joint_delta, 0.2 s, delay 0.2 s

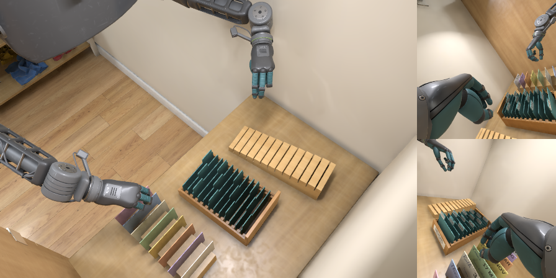R joints -40 19 -4 123 45 -42 -35, 295 -158 219, 8 24 -97, 82 54 20, 10, tips 15 34 124, 24 59 125, 6 59 126, -10 40 66. L joints -36 12 25 118 90 -63 -80, 331 287 292, 35 -37 -86, -60 62 -51, 8, tips 15 -35 124, 24 -58 125, 6 -58 125, -10 -40 66. Torso joints 748. Base. Camera 693 -222 1063, -40 33 -86, 71 70 -7

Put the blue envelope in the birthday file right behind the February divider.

R511492419470220492787499t500501500i500500500m500500500r500500500 Lt500500500i500500500m500500500r500500500 B500500500
